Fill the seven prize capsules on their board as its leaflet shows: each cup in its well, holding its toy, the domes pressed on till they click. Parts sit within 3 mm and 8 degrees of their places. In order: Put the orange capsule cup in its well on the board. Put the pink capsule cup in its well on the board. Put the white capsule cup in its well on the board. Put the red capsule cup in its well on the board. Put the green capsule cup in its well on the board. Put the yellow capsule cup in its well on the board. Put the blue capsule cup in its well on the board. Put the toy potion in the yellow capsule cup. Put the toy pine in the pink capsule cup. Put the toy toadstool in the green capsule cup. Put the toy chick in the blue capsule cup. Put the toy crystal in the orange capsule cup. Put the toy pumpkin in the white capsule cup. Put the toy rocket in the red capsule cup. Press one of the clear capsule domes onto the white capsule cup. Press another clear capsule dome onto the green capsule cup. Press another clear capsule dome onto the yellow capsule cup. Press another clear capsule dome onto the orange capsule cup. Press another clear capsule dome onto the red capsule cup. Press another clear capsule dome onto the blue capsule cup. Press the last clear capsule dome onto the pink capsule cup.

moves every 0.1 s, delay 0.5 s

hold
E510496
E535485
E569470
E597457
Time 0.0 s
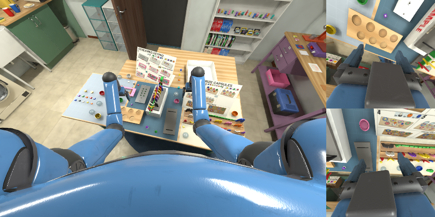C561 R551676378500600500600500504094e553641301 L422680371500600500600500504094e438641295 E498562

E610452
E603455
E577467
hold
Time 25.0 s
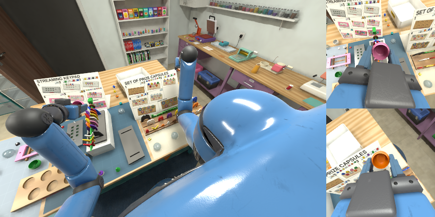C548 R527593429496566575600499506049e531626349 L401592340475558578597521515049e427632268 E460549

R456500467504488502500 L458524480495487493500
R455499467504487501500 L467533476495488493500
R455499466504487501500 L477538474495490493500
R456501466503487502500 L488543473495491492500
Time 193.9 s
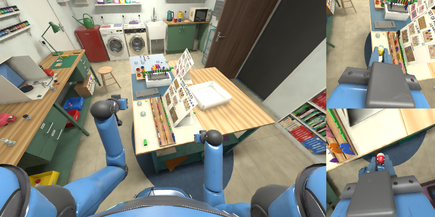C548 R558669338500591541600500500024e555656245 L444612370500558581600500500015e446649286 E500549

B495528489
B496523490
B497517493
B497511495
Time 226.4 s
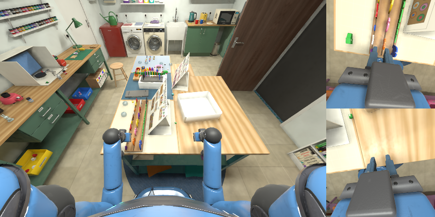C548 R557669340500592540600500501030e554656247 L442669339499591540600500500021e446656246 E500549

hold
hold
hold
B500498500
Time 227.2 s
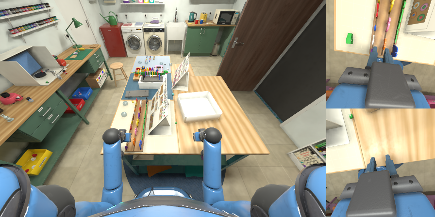C548 R557668340500591540600499501030e555656248 L442669339500591541600500500021e447656247 E500549

B499478503
B499475503
B499472503
B499468504
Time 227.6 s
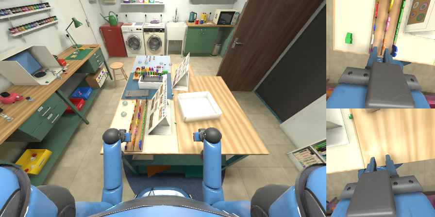C548 R558668340500591540600499501030e556656248 L442669339500591541600500500021e448656247 E500549

B498463505
B498460505
B498458505
B498455505
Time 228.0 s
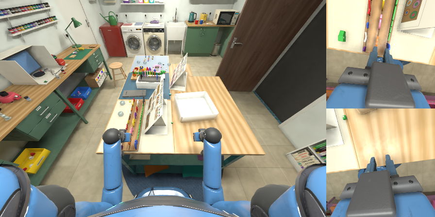C548 R557668340500591540600499501030e555656248 L442669339500591541600500500021e448656247 E500549

B498452506
B498449506
B498447506
B498445507
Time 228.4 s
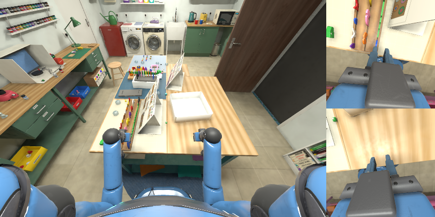C548 R558668340500591540600499501030e558656248 L443669339500591540600500500021e450656246 E500549

B498443507
B497442507
B497441507
B497439507
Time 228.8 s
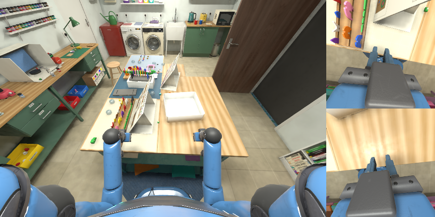C548 R558668340500591540600499501030e555656248 L442669339500591541600500500021e448656247 E500549

B498438508
B498438508
B498439507
B497439507
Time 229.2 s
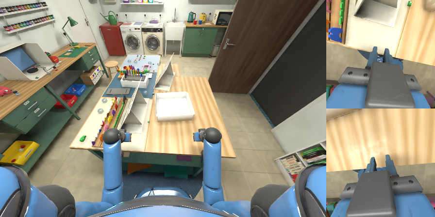C548 R557668340500591540600499501030e555656248 L442669339500591541600500500021e447656246 E500549

B497439508
B497439508
B498440507
B498441507
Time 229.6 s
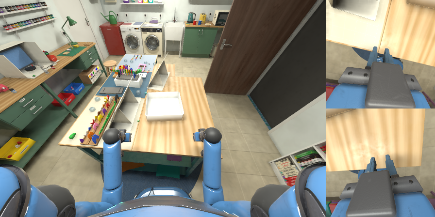C548 R557668340500591540600499501030e555656248 L442669339500591541600500500021e447656247 E500549

B498443507
B497445506
B497447506
B498449506
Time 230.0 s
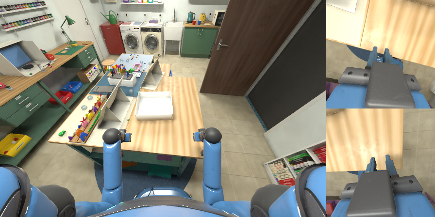C548 R557668340500591540600499501030e555656248 L442669339500591541600500500021e448656247 E500549

B498452506
B498455506
B498458505
B499460504
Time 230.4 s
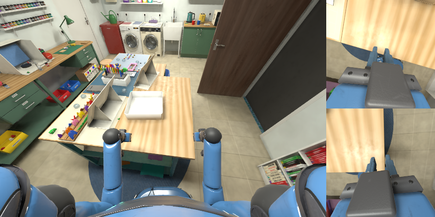C548 R557669340500591540600499501030e554656247 L442669339500591540600500500021e447656246 E500549

B499463504
B499467504
B498471504
B498475503
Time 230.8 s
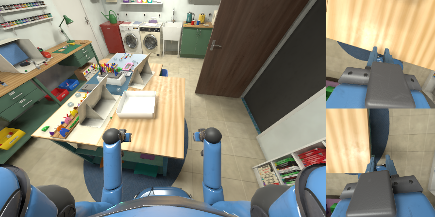C548 R557669340500591540600499501030e554656248 L442669339500591541600500500021e447656247 E500549

B499478503
B500482502
B500487502
B499491501
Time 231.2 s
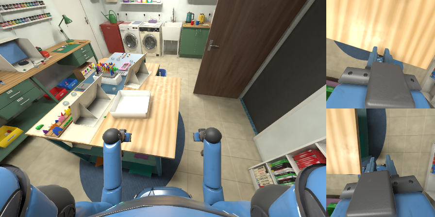C548 R557669340500591540600499501030e554656248 L442669339500591541600500500021e447656247 E500549

B499494501
hold
hold
hold
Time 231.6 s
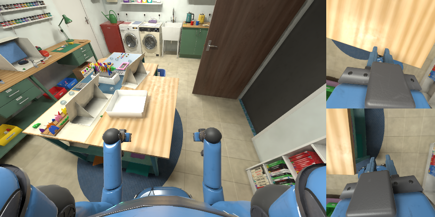C548 R557668340500591540600499501030e555656248 L442669339500591541600500500021e447656247 E500549

hold
hold
hold
hold
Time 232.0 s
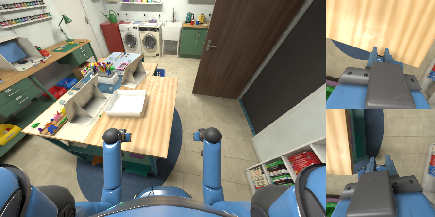C548 R557668340500591540600499501030e555656248 L442669339500591541600500500021e447656247 E500549

hold
hold
B500499501
B500496504
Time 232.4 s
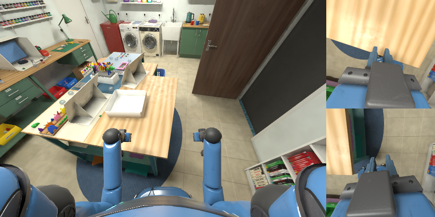C548 R557668340500591540600499501030e555656248 L442669339500591541600500500021e447656246 E500549

B501492508
B502488511
B502484514
B502481518
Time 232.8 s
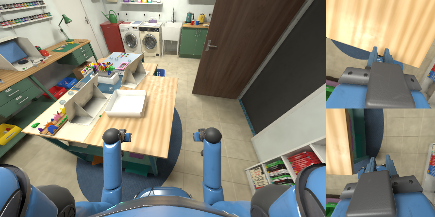C548 R557668340500591540600499501030e555656248 L442669339500591541600500500021e447656247 E500549

B502478522
B503475525
B504471527
B504468530
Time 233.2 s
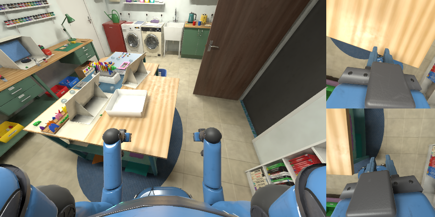C548 R558668340500591540600499501030e556656248 L442669339500591541600500500021e448656247 E500549

B505464534
B505461537
B506459540
B506456542
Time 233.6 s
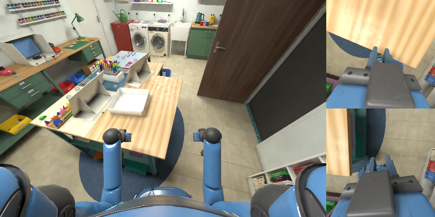C548 R557668340500591540600499501030e555656248 L442669339500591541600500500021e448656247 E500549

B507453545
B507451548
B508449550
B508446552
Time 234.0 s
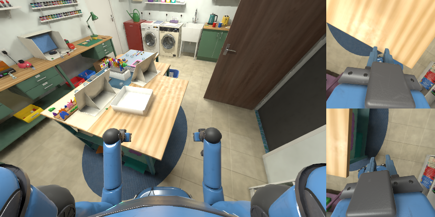C548 R557668340500591540600499501030e555656248 L442669339500591541600500500021e448656247 E500549

B509443554
B509442555
B509440557
B509439559
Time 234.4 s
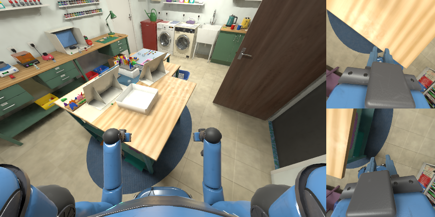C548 R557668340500591540600499501030e555656248 L442669339500591541600500500021e448656247 E500549

B510437561
B510436562
B511435563
B511434564
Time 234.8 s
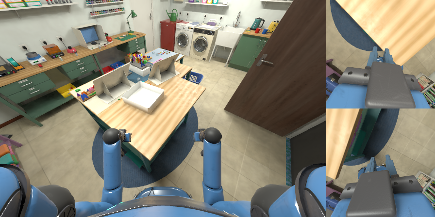C548 R557668340500591540600499501030e558656250 L442669339500591541600500500021e451656246 E500549

B511433564
B511432565
B511432565
B511432566
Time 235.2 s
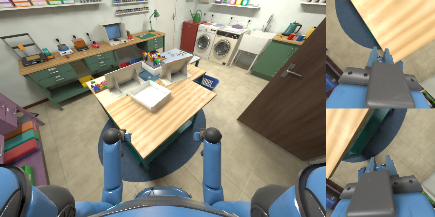C548 R557668340500591540600499501030e555656248 L442669339500591541600500500021e448656247 E500549

B511433565
B511433565
B511433565
B511433564
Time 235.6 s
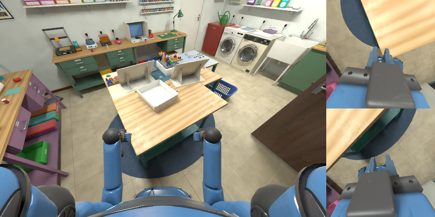C548 R557668340500591540600499501030e555656248 L442669339500591541600500500021e447656247 E500549

B510434563
B510435563
B510437561
B510438560
